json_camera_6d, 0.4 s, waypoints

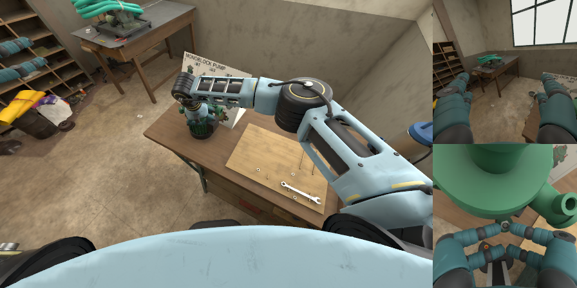R -61 -102 634, 14 28 95, 98 -16 -9, 10, tips 19 -12 108, 19 14 109, -19 9 109, -19 -8 109. L -455 -193 294, -12 -80 59, 98 -1 18, 112, tips 19 66 131, 19 -66 131, -19 -66 131, -19 66 131. Base. Camera 674, 0 -53 -84
{"right": {"position": [-0.061, -0.102, 0.634], "rotation": [-0.129, -0.946, 0.299, 0.982, -0.164, -0.095], "gripper": 0.010, "thumb": [0.019, -0.012, 0.108], "index": [0.019, 0.014, 0.109], "middle": [-0.019, 0.009, 0.109], "ring": [-0.019, -0.008, 0.109]}, "left": {"position": [-0.455, -0.193, 0.294], "rotation": [0.132, -0.602, -0.788, 0.984, -0.015, 0.176], "gripper": 0.112, "thumb": [0.019, 0.066, 0.131], "index": [0.019, -0.066, 0.131], "middle": [-0.019, -0.066, 0.131], "ring": [-0.019, 0.066, 0.131]}, "base": [0.000, 0.000, 0.000]}

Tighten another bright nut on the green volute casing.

{"right": {"position": [-0.050, -0.107, 0.634], "rotation": [-0.702, -0.646, 0.300, 0.698, -0.708, 0.108], "gripper": 0.000, "thumb": [0.019, -0.007, 0.109], "index": [0.019, 0.008, 0.109], "middle": [-0.019, 0.004, 0.109], "ring": [-0.019, -0.004, 0.109]}, "left": {"position": [-0.456, -0.193, 0.294], "rotation": [0.131, -0.602, -0.787, 0.984, -0.015, 0.176], "gripper": 0.112, "thumb": [0.019, 0.066, 0.131], "index": [0.019, -0.066, 0.131], "middle": [-0.019, -0.066, 0.131], "ring": [-0.019, 0.066, 0.131]}, "base": [0.000, 0.000, 0.000]}
